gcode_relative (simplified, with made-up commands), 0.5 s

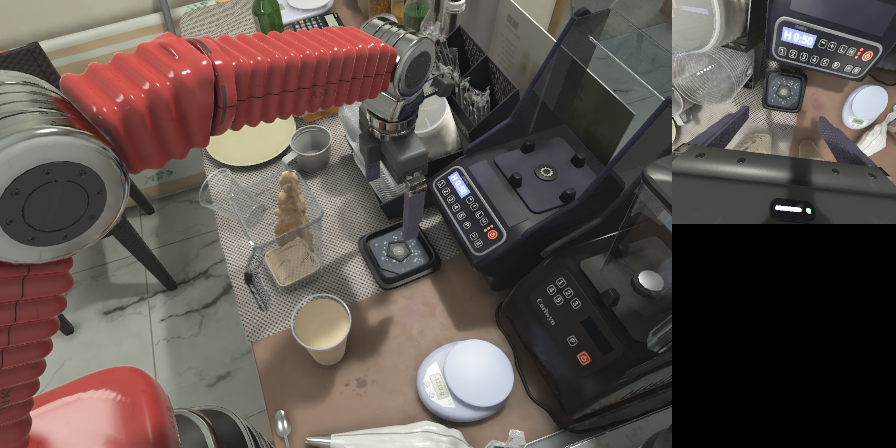R 630 226 923, -1 -1 -100, -1 -100 1, 128. Camera 401 -210 1545, 17 57 -81, 92 -39 -8

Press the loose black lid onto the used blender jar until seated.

G91 G1 X13.9 Y2.1 Z-112.7
